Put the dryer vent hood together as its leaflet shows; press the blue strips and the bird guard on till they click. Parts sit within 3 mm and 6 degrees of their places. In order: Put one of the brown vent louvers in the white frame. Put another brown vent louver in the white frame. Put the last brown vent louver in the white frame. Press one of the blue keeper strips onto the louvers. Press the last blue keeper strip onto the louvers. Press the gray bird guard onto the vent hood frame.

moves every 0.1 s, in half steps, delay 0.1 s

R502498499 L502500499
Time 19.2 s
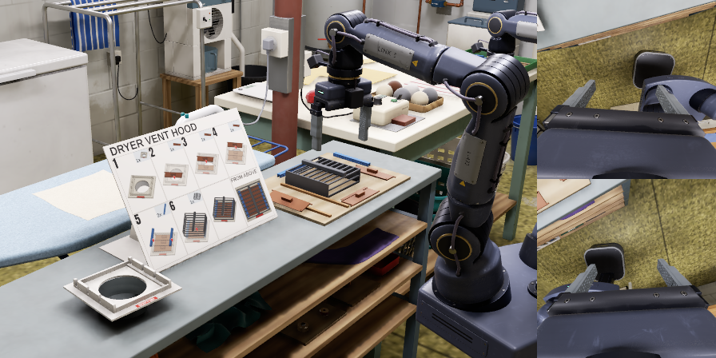C523 R655649741500600500583500556110e701587677 L541630615500600500583500556110e600585566

B501501497
B502505488
B504510476
L498500497 B506515464
B508519453
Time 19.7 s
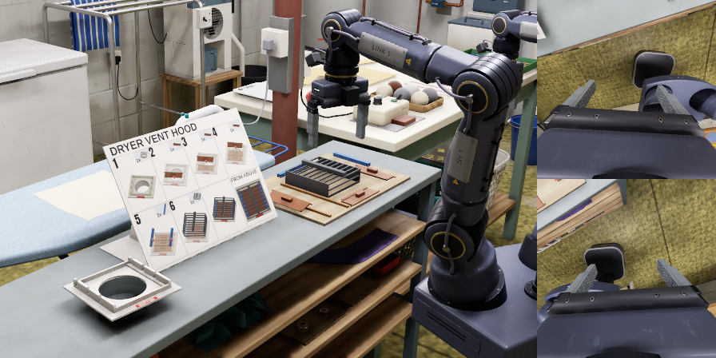C523 R659649740500600500586500552110e701587675 L539630620500600500586500552110e597585568

B510523443
B511526436
R499500498 B513529428
B514530424
B515532419
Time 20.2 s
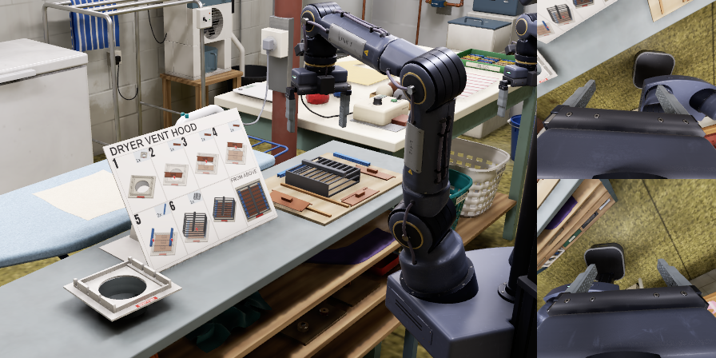C523 R674649733500600500595500531110e700587661 L530630643500600500595500531110e576585578

B515532419
B515532419
B515531423
B513529428
B512526434
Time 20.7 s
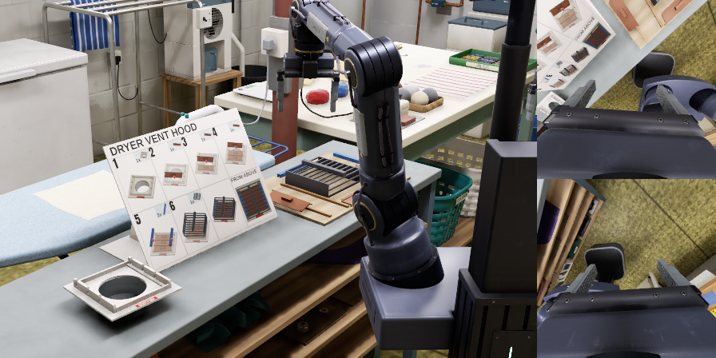C523 R690649720500600500600500503110e695587644 L526630675500600500600500503110e553585600

L501498497 B510522444
B508519453
B506515463
B504510474
B502505488
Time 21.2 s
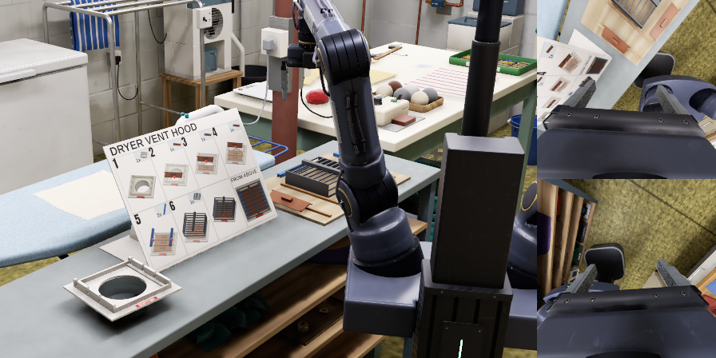C523 R698649710500600500599500485110e689587633 L529630695500600500599500485110e541585618

hold
hold
hold
hold
L504504502
L510510513500502500500
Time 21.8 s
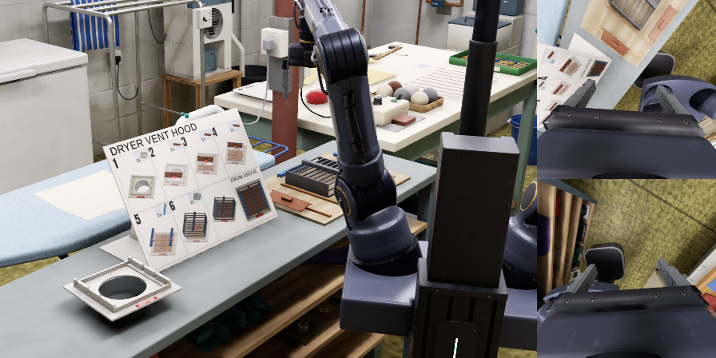C523 R699649710500600500599500484110e688587632 L530630696500600500599500484110e539585620

L525528534500508500500
L540546558500514500500
L556566580500518500500
L569576596502520499460
L575584604502522499460
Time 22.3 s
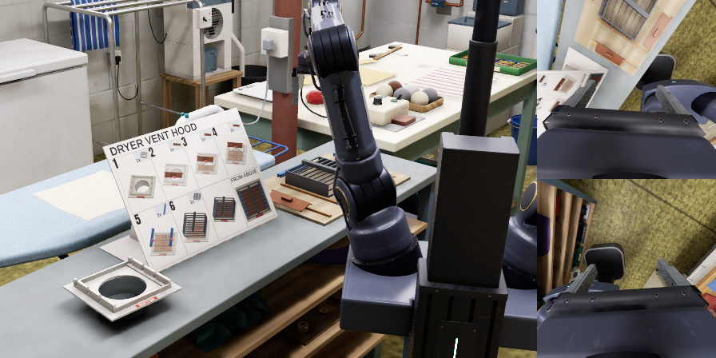C523 R699649709500600500599500484110e688587632 L538640708500600499597500475110e535585630

L578586605502524499460
L575582604502522499460
L578584607502522499462
L576584606502522499500
L576584606502524499500
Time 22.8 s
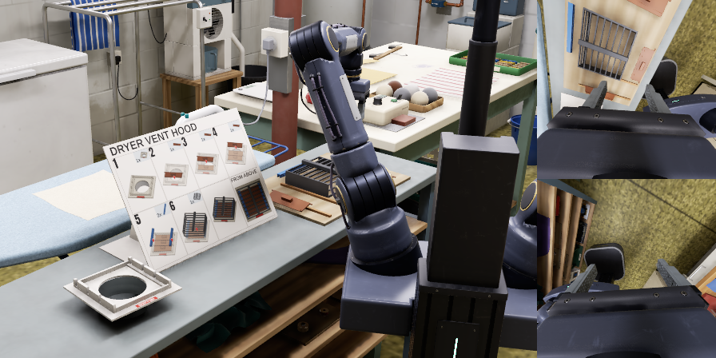C523 R699649710500600500599500484110e688587632 L557662735500600499590500457062e528591664

L576584606503524501500
L573582603504522500500
L564576590503518498500
L551568572502516499500
L532550548503510501500e526550554
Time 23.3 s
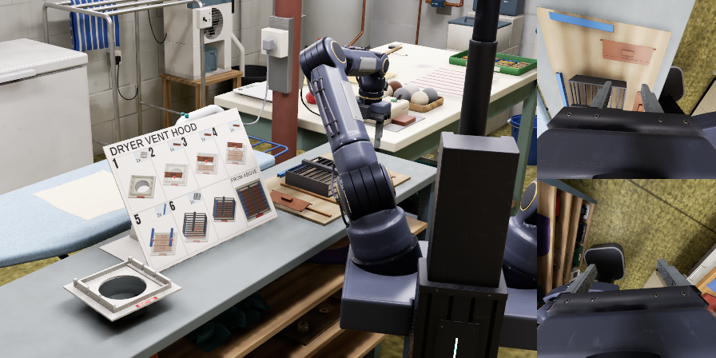C523 R699649710500600500599500484110e688587632 L577683761500600499580499440053e537608696

L516532526503506501500
L502514508
L498506501
hold
hold
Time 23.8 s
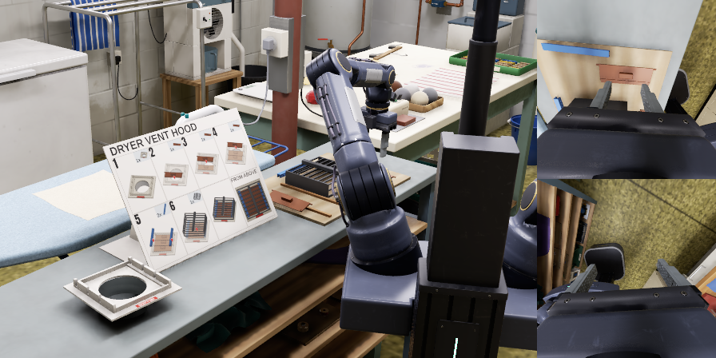C523 R699649709500600500599500484110e688587632 L582692768500600500577500436053e541615704

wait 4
L500496496
hold
hold
hold
L500512500
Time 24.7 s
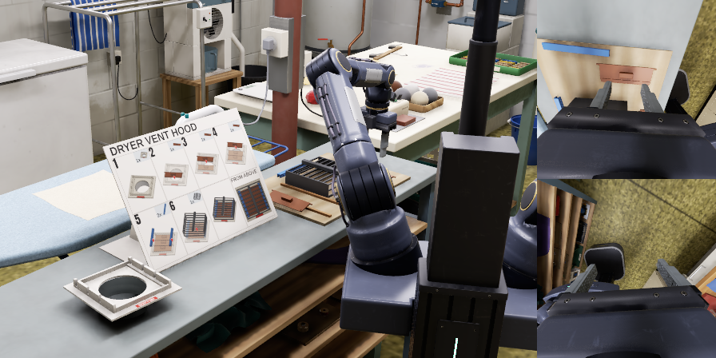C523 R699649710500600500599500484110e688587632 L582692768500600500577500436053e540615703

L501526502
L501544502
L503554501
L502550499
L501542497500500500460
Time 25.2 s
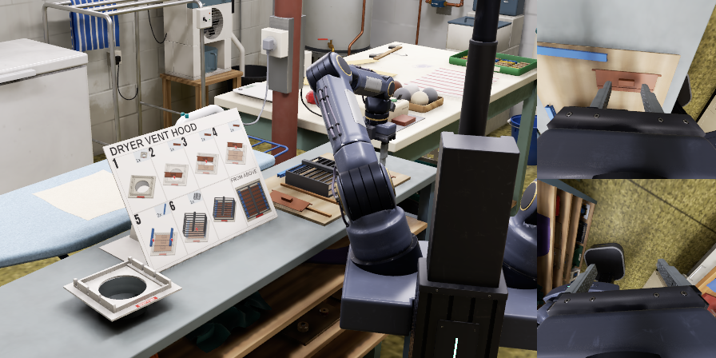C523 R699649710500600500599500484110e688587632 L582701769500600500577500436053e541618706

L499524498500500500460
L499510498500500500460
hold
hold
L499498498502500499460
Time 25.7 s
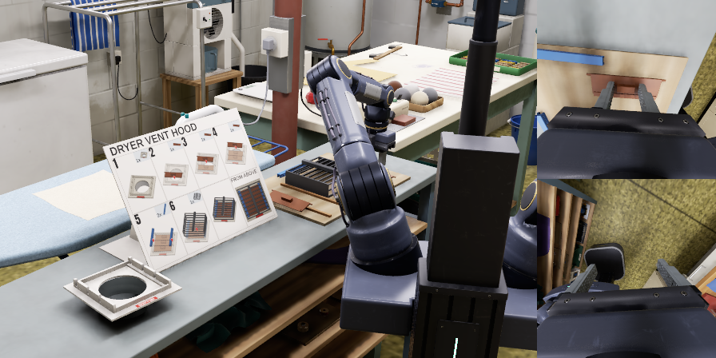C523 R699649710500600500599500484110e688587632 L582706769500600500577500436036e541620707

L499498498502500499468
hold
hold
L501484497
L499464494500498500500
L487428480500496500500
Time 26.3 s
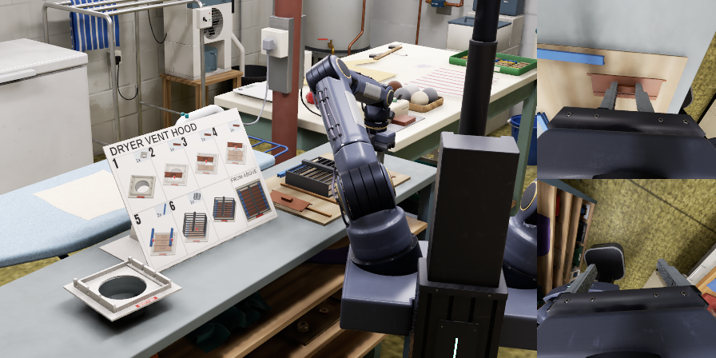C523 R699649710500600500599500484110e688587632 L582705769500600500577500436031e541619707

L473406460500492500500
L452416429500486500500
L436446403498480501500e446436411
L423474386498476501500
L418490377497474499500
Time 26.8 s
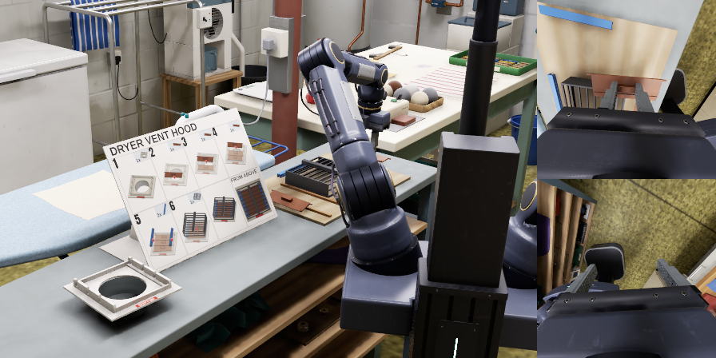C523 R699649709500600500599500484110e688587632 L573687756500600501583501444031e533605692

L416498375499474498500
L416500375499474498500
L415500374498474501500
L415500374498474501500
L416500375498474501500
